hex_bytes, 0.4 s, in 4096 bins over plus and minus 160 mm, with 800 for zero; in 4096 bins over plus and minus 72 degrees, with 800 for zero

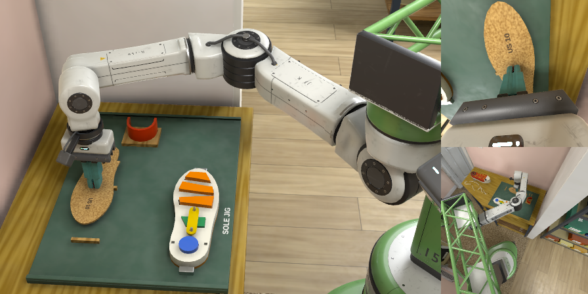R -271 900 969, 0 100 0, -99 0 11, 3. Base. Camera 939, 0 64 77, 100 1 0

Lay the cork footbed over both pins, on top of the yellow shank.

8107B26CB8007FF88FFFF800800800
